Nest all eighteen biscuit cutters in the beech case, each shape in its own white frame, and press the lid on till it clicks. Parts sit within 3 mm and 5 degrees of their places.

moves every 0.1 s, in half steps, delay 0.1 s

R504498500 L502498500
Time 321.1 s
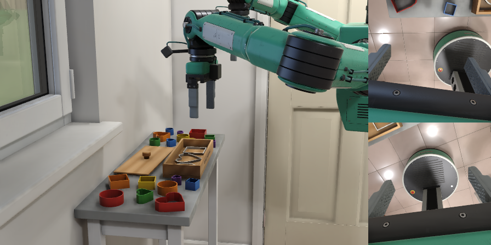C513 R547539667501600500538500593110e603498740 L511561548500600501537500593110e558520469

B502503506
B507510521
B512517538
R495500493 B515523550
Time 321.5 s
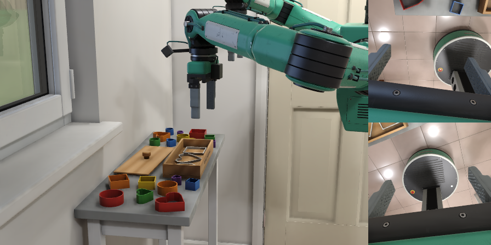C513 R542539661500600500534500594110e597498737 L511560540499600500533500594110e560520465

B516524552
L504498498 B513520544
B508513528
hold
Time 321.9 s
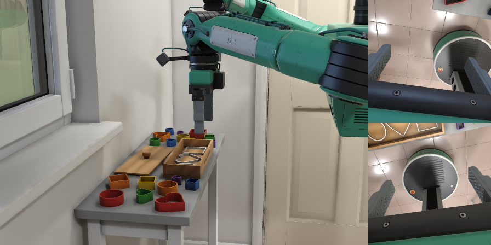C513 R525540636501600501520499598110e569498720 L511562512500600501520499598110e571520446

hold
hold
hold
hold
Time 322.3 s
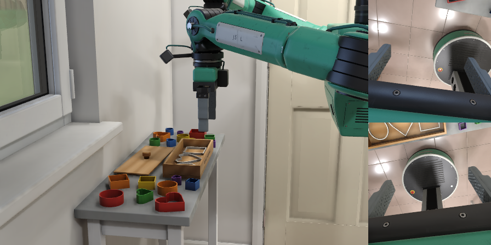C513 R525539637501600500519500598110e566498718 L512561513499600500519500598110e573520444

hold
hold
hold
hold
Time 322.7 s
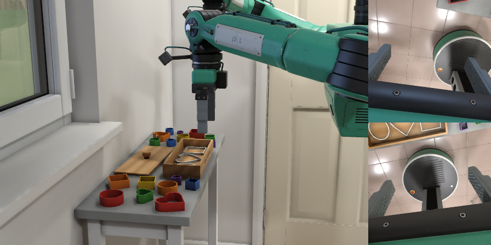C513 R525539636501600500519500598110e565498718 L512561512500600501519499598110e573520444

hold
R497498516500500500460 L497498516500494500460
R489498535500500500460 L493498535500484500460
R476500566500500500460 L484498565500470500460
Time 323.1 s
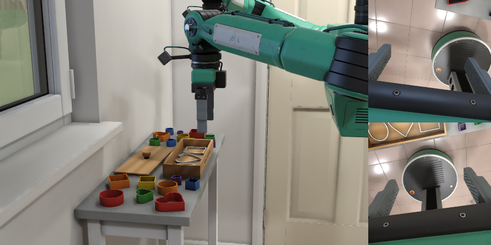C513 R524539638501600500519499598087e566499719 L511561514500600501515499599110e572519444

R464500589500500500461 L478498586500460500500
R459500599 L475498594500454500500e426452558
R459498601 L476498592500450500500
R461496599e527514531 L476498586500450502460
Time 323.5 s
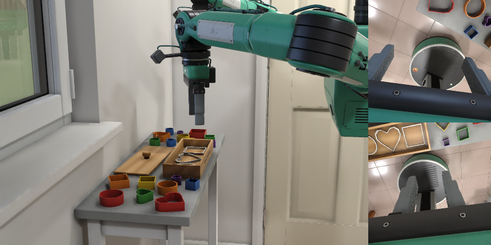C513 R515540657501600500519500598037e571503727 L506561532500600500484500599091e558511454

R461496599e526510526 L478498584502450502461
R459498599e522512522 L478498582502450502500
R459500599e516514518 L479500580502450500500
R459508599e511514513 L479508578502450500500
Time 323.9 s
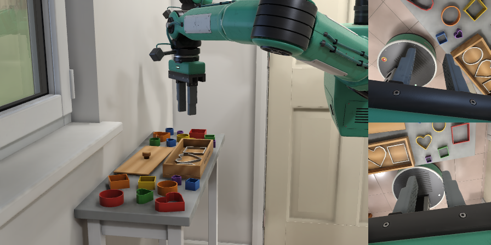C513 R506539679501600500519500598037e577506733 L500561551500600500448499585041e545503467

R461520593 L481518573500450500500
R471550572 L485538559500450500500
R479580550 L488558545502450502500
R485598533 L491572531502450502500
